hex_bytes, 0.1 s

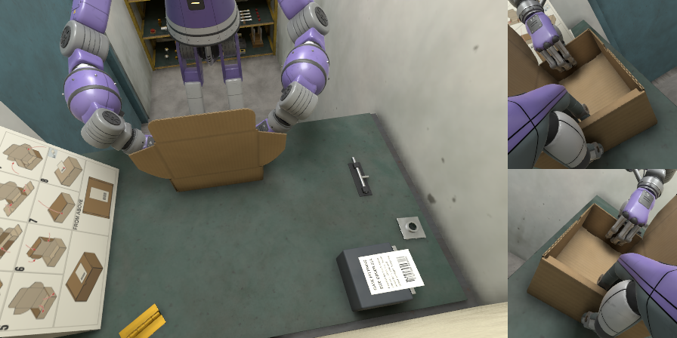R -246 659 429, 1 100 1, 100 -1 10, 4, tips 16 39 123, 20 57 124, 4 58 123, -12 60 119. L -6 659 465, 5 100 1, 98 -5 21, 4, tips 16 -39 122, 22 -57 124, 4 -59 124, -12 -61 120. Base. Camera 1557, -2 85 53, 100 3 0

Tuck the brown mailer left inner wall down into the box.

800800800800800800FFF8008008008008008008008008008008008008008008007E87FD7FBFFF800800800800800800800800800800800800800800800
